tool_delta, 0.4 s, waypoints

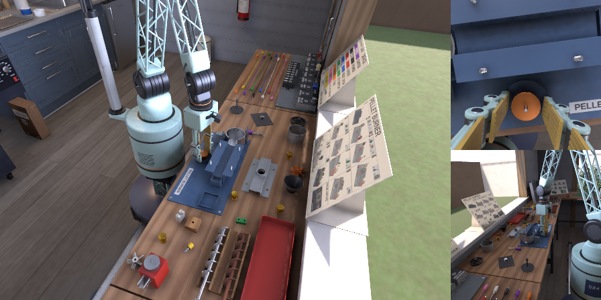R -72 780 859, 1 100 0, -54 0 -84, 57. Base. Camera 823, 2 66 75, 100 -3 0

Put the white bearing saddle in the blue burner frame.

R502507467500500500500 B500500500
